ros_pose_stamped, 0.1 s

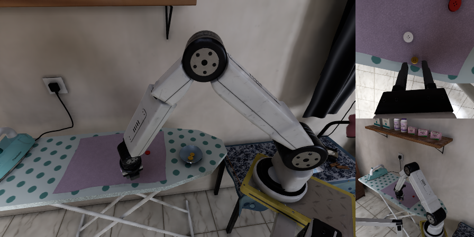R 541 196 902, 29 -14 -95, -44 -90 0, 30. Camera 163 411 1461, 49 -64 -60, -80 -61 0
pose: {position: {x: 0.5411, y: 0.1959, z: 0.9024}, orientation: {x: 0.961, y: -0.222, z: 0.158, w: 0.036}}
gripper: {position: 0.0296}

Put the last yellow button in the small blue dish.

pose: {position: {x: 0.5418, y: 0.1958, z: 0.9000}, orientation: {x: 0.961, y: -0.222, z: 0.158, w: 0.036}}
